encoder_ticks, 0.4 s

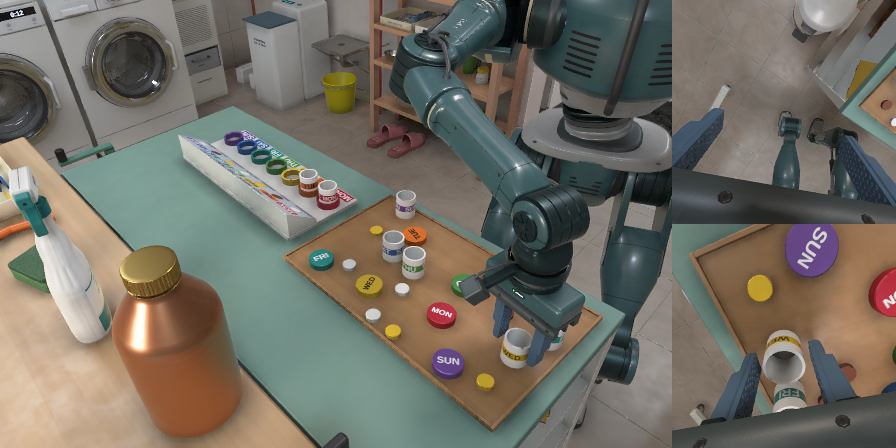R joints 91 9 -104 60 -81 79 -99, 557 -39 41, -1 0 -100, -50 -87 0, 47. L joints 115 51 -98 101 -72 98 -130, 446 242 235, 0 0 -100, 0 -100 0, 110. Torso joints 332. Base. Camera 1046 -31 596, -69 -38 -62, -45 89 -5
3082,2146,863,2736,1121,2942,917,47,3356,2629,932,3198,1224,3166,572,110,332,0,0,2048

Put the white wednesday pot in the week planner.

3087,2150,865,2742,1123,2945,918,33,3356,2629,932,3197,1224,3166,572,110,332,0,0,2048
